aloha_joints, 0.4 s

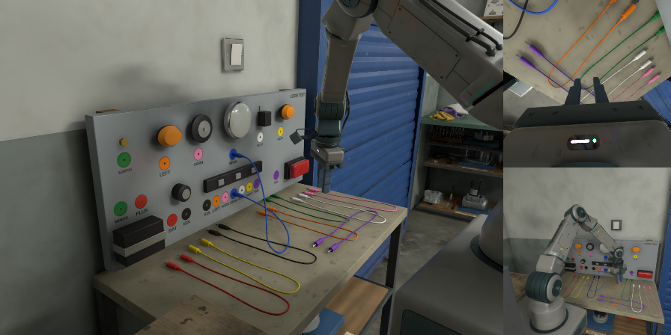R joints -6 46 -34 104 39 35 71, 558 -186 115, 8 -8 -99, 85 -51 12, 23. Torso joints 565. Base. Camera 8 620 453, 69 -67 -29, -69 -72 0
[-0.108, 0.801, -0.602, 1.822, 0.677, 0.610, 1.241, 0.21, 0.565, 0.000, 0.000, 0.000]

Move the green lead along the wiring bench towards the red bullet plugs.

[-0.064, 0.917, -0.682, 1.767, 0.779, 0.749, 1.578, 0.21, 0.566, 0.000, 0.000, 0.000]
